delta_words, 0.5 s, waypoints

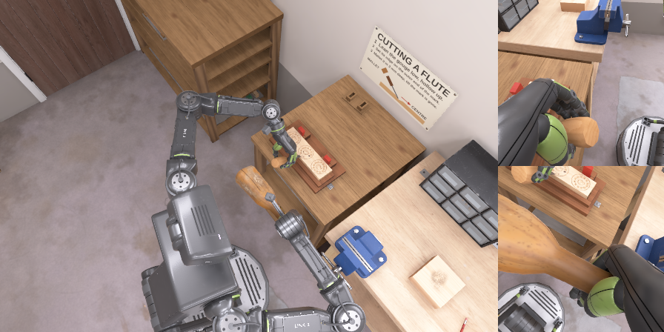R 77 1234 339, -42 90 -6, 73 38 57, 0, tips 13 52 118, 20 40 121, 5 35 117, -11 44 118, -28 47 109. L 90 1279 596, -29 85 -43, -91 -11 39, 23, tips -15 -26 117, 22 -60 123, 5 -68 126, -10 -76 122, -26 -72 109. Base. Camera 2278, -2 91 42, 100 2 0

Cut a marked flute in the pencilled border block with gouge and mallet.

R up 2 tipaway 1 tipleft 1t503526485i497479486m499500500r500500500l501500500 L right 2 down 6 away 1 tipright 1 close 16t519463489i499513495m500514495r501503500l499504500 B500500500
